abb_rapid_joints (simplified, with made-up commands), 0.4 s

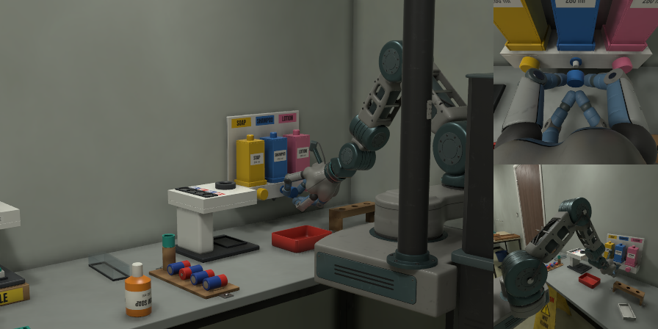R joints 102 -90 41 114 -8 -31 126, 591 -244 89, 84 -6 -54, -43 -68 -59, 22, tips 0 -32 157, 30 0 157, 0 9 151, -10 0 152. Torso joints 566. Base. Camera -803 1274 528, 71 -68 -16, -69 -72 -1
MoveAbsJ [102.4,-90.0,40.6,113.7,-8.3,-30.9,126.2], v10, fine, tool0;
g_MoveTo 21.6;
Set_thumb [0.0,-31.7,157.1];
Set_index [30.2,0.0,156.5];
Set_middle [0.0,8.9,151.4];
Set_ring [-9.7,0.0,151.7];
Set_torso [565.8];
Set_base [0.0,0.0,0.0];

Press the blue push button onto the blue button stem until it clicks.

MoveAbsJ [101.7,-90.6,40.6,113.8,-6.0,-31.8,128.5], v10, fine, tool0;
g_MoveTo 6.1;
Set_thumb [0.0,-15.5,150.0];
Set_index [2.7,2.0,142.6];
Set_middle [0.0,-3.6,143.3];
Set_ring [2.1,0.0,144.1];
